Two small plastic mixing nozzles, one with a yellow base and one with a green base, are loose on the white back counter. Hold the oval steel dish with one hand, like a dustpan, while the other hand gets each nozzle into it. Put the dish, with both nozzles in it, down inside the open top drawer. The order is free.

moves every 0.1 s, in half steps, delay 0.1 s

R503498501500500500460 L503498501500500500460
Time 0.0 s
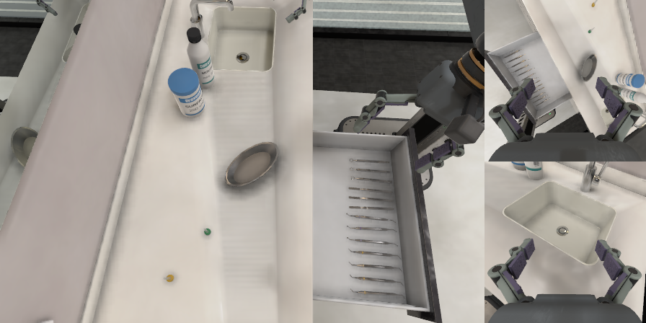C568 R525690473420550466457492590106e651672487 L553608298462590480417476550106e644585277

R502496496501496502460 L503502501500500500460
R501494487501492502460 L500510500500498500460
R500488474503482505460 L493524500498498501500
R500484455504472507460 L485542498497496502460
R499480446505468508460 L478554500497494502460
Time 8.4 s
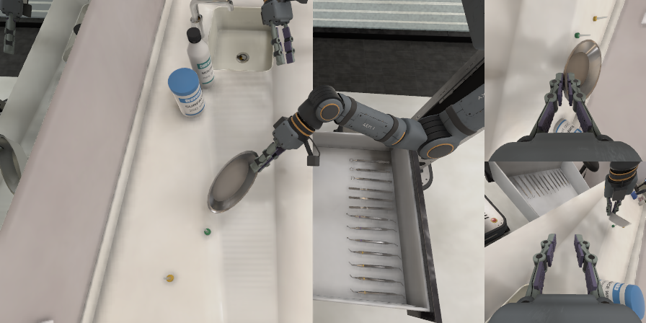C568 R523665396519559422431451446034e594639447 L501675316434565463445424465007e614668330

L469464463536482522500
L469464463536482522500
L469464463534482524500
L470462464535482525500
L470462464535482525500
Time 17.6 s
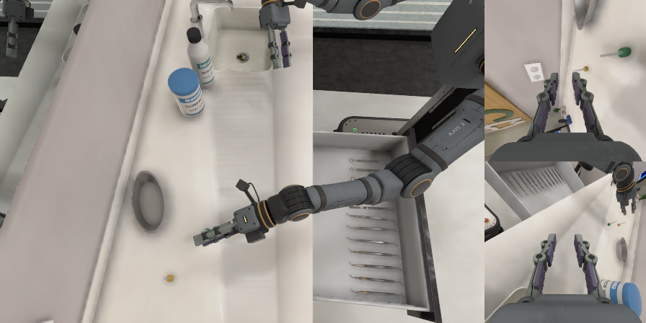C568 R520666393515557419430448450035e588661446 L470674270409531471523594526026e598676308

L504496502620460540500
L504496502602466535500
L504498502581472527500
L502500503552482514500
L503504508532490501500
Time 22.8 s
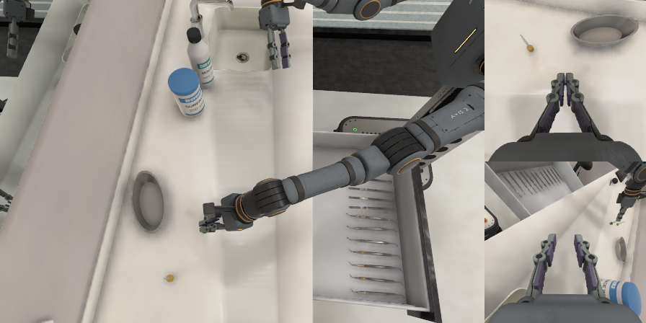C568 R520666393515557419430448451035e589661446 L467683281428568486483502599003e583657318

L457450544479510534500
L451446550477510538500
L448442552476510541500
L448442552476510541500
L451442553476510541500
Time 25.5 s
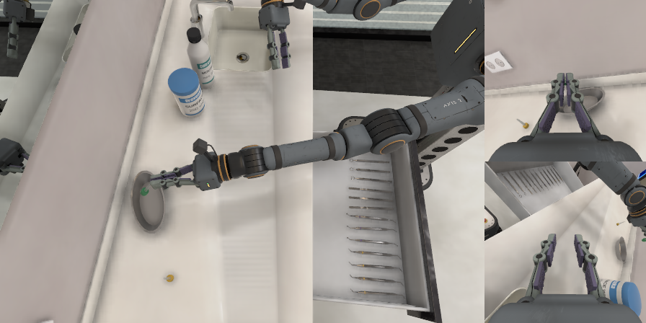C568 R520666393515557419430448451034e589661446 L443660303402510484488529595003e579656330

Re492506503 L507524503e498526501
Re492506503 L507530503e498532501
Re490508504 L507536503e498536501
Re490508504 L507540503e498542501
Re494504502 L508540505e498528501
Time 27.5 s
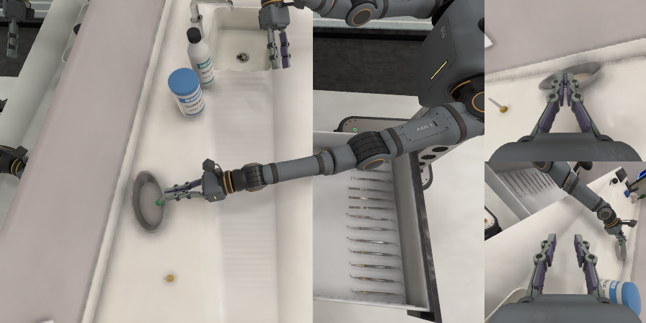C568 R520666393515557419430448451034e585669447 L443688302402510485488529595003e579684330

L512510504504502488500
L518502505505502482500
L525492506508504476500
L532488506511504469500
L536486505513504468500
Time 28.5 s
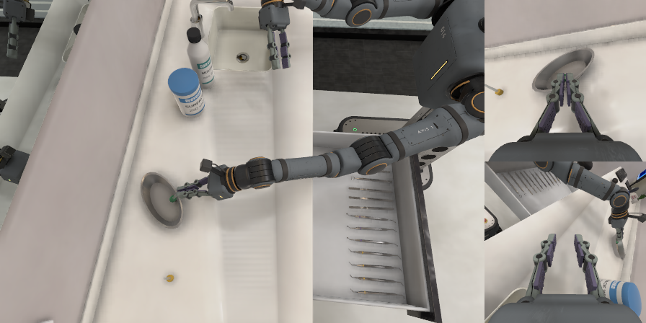C568 R520666393515556419430448451034e585669447 L452688304411545493501518598003e580683326

hold
hold
L504498502499500498500
hold
hold
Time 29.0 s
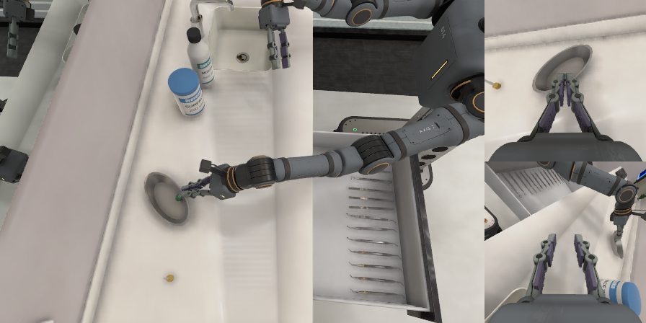C568 R520666393515557419430448451034e585669448 L454688304414550495503515599003e579682326

L504498495
L505502485500498500500
L505504471500496500500
L507506462500494500500
L509502459500494500500
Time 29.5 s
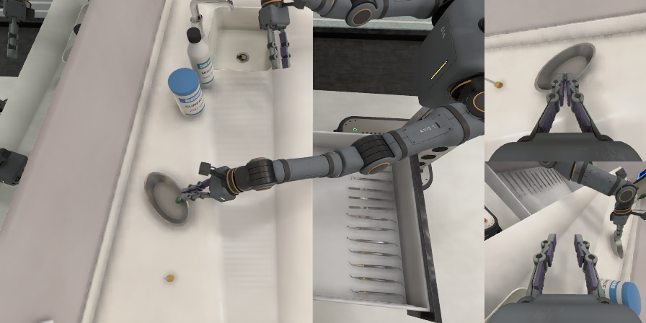C568 R520666393515557419430448451034e585669448 L454689301414551494502515599003e579680325

L516502462499494498500
L521498470500496496500
L525498484
L529496501500500493500
L531496511500502493500
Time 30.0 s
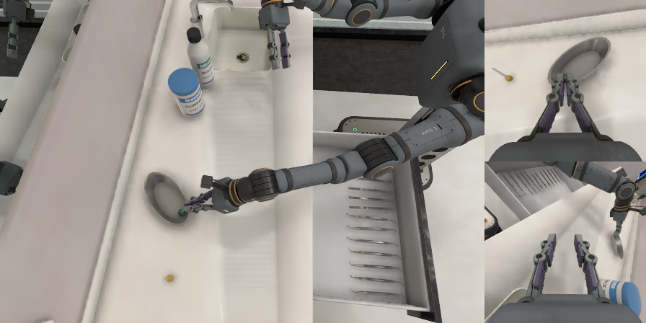C568 R520666393515556419430448451034e585669448 L457689294415552491499515599003e581682322

L532494517499504491500
L534494521501506490500
L533494522501506490500
L533496522502506492500
L531496523500506493500
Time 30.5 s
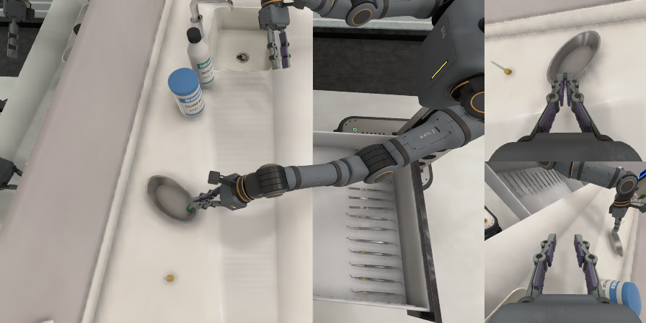C568 R520666393515556419430448451034e585669448 L463689297419558494503515599003e583687321

L533496522500506493500
L533494522499506491500
L533496522501506490500
L532494520501506490500
L532496520501506490500
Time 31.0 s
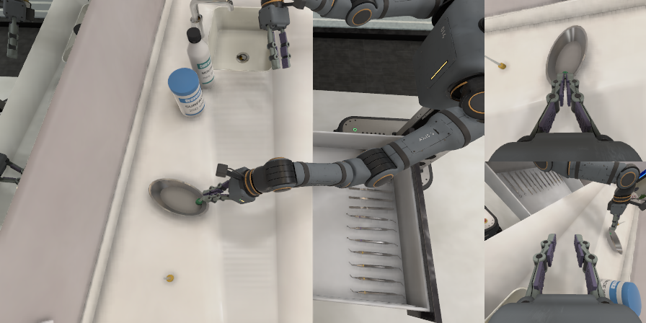C568 R520666393515556419430448451034e585669448 L470688302422563497508514599003e584691319

L532496520501506490500
L532496520500506493500
L529494520500506493500
L524496516
L516496511501502494500
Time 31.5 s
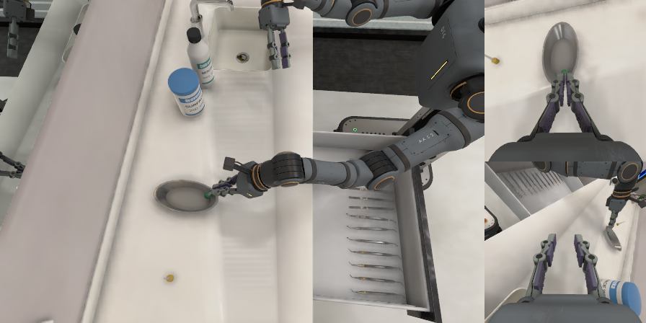C568 R520666393515556419430448451034e585668448 L476688305426567501513514598003e586693318

L509498506501502497500
hold
hold
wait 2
L501496502
L498496501
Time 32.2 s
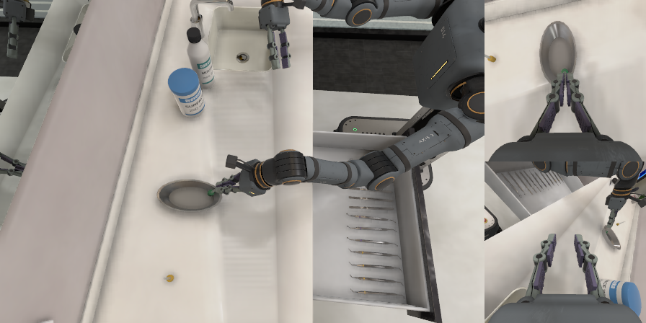C568 R520666393515557419430448451034e585669448 L477688306427568502514513598003e586693318

L497496499
L498498501
hold
hold
hold
L503494501
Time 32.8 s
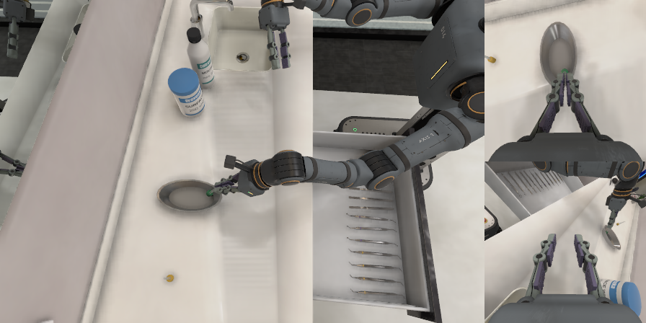C568 R520666393515557419430448451034e585669448 L476688306427568502514513598003e585693319

R504500502 L503490501
Re500494500 L503484501e498484504
Re500494500 L504476502e499476503
Re502492499 L504468502e499468503
Re502492499 L504462502e499462503
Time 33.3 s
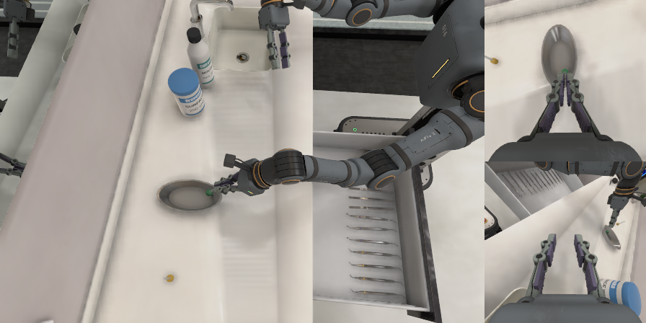C568 R520666393514556419430448451035e585668447 L476684306427568502514513598003e585689319

Re503490498 L503456501e498458504
Re503488498 L501452502e498452504
Re503486498 L501448502e498448504
Re505482497 L502446503e498446504
Re506480498 L504444502e499446503
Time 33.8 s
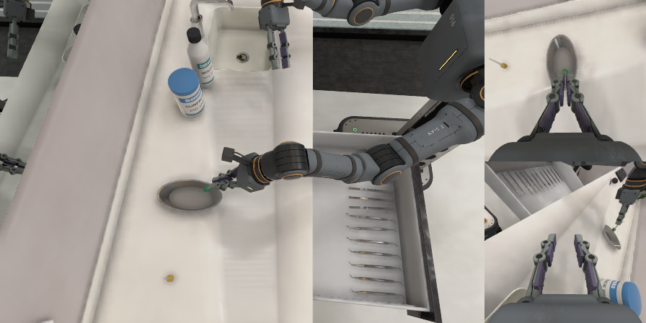C568 R520666393514556419430447451034e586667447 L476674306427568502514513598003e585679319

Re506478498 L504446502e499448503
Re506476498 L503448501e499448503
Re506476498 L503452501e498452504
Re504478500 L503456501e498456504
Re504480500 L504462502e498464504
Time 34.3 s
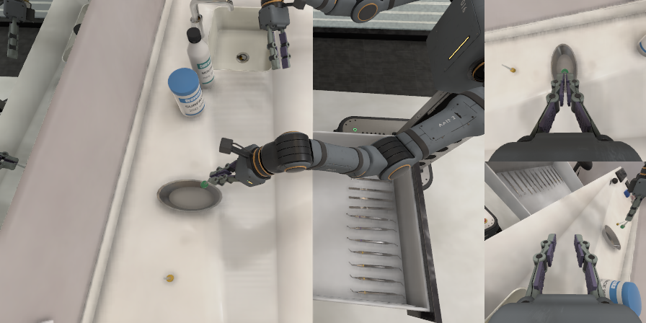C568 R520666393515556419430448451034e588663446 L476664306427568502514513598003e585669319

R504496502e503480501 L504468502e498470504
Re500484500 L504474502e498476504
Le498484504
hold
hold
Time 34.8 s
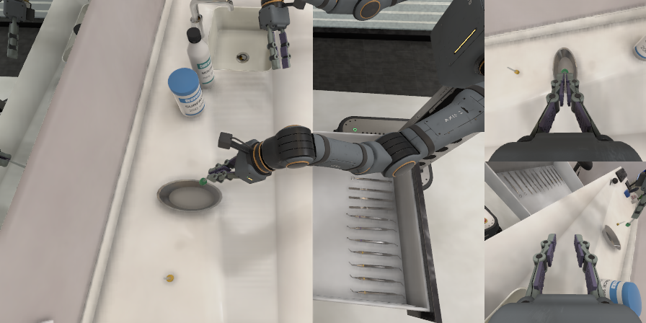C568 R520666393515557419430448451035e589661446 L477660306427568502514513598003e585665319

hold
L505500508501500497500
L510508520499502491500
L516520537500504481500
L520532551499508472500
L526542564498510463500
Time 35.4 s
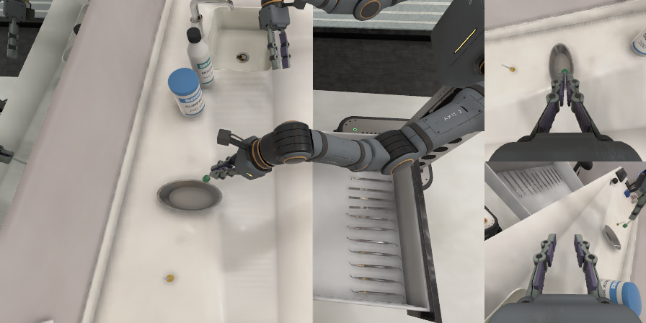C568 R520666393515557419430448451035e589661446 L478663311434575503518512598003e584664322

L528546570498510459500
L531550575499510458500
L533548574499510458500
L533550574499510458500
L531548571499510458500
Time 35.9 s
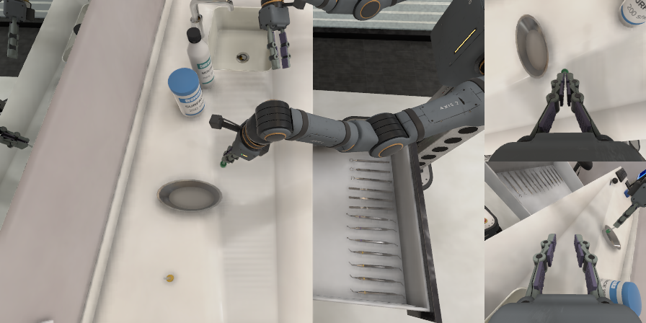C568 R520666393515557419430448451035e589661446 L484674326460591506528505596003e579660332

L527548561499510465500
L523548547499508472500
L515544528499504484500
L510536515
L506530506
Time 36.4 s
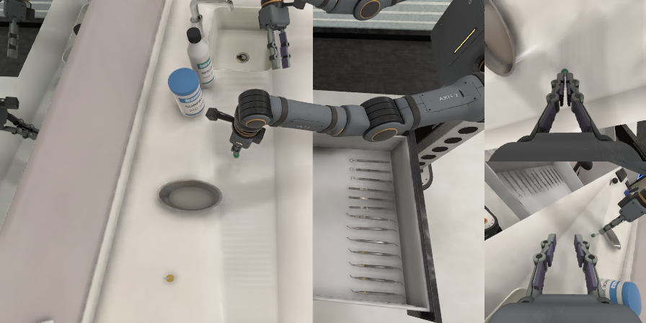C568 R520666393514557419430448451035e589661446 L488685335479597507533500594003e577656338

L504524502
hold
L504506500500500500528
hold
hold
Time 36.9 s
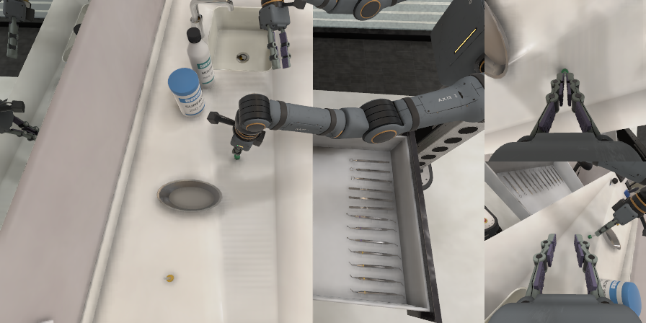C568 R520666393515556419430448451035e589661446 L488689335479597507533500594013e577658338

L504496502
hold
hold
L504494502
L503484501
